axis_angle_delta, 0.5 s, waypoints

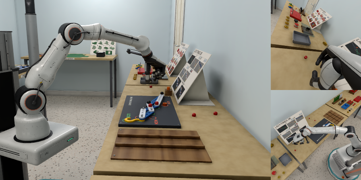R 407 669 48, 3 4 -100, 29 96 4, 12, tips 24 43 155, 25 91 157, 9 61 105, -14 57 94, -30 56 84. Base. Camera 937 -797 372, -40 89 -24, 91 41 1

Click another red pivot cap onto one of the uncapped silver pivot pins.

position: -2.6 6.4 -0.7; rotation: 0.04 0.03 1.00 18.6; gripper: 1.2; thumb: 0.0 0.0 0.0; index: 0.0 0.0 -0.1; middle: 0.0 0.0 0.0; little: 0.0 0.0 0.0
base: 0.0 0.0 0.0
